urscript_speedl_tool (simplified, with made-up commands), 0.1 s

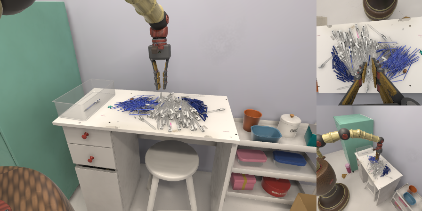R 9 336 834, 3 99 -13, -98 6 20, 16. Camera 1184, -1 47 88, 100 2 0

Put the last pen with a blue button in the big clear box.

speedl(in_tool([-0.030, -0.213, 0.043, 0.00, 0.00, 0.00]), a=5)
rq_move(224)
